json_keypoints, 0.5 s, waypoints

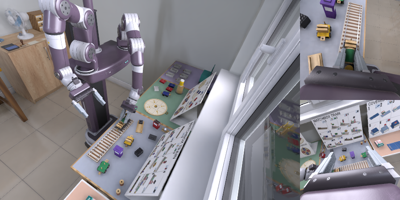R 283 -364 314, 84 -6 -54, -9 -100 -3, 94. L 303 -175 56, 0 -68 -73, -100 0 0, 29. Base. Camera 737 -719 891, -32 66 -68, 86 50 9
{"right": {"points": [182.3, -356.9, 379.2, 288.1, -307.5, 315.7, 277.8, -421.0, 312.7]}, "left": {"points": [303.4, -92.8, 143.5, 278.4, -174.7, 56.0, 327.6, -174.9, 55.9]}, "base": [0.0, 0.0, 0.000]}

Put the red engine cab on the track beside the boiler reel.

{"right": {"points": [182.8, -356.6, 378.9, 288.6, -307.3, 315.5, 278.3, -420.8, 312.6]}, "left": {"points": [303.6, -92.5, 144.9, 271.2, -174.4, 57.4, 335.3, -174.6, 57.3]}, "base": [0.3, 0.0, 0.000]}
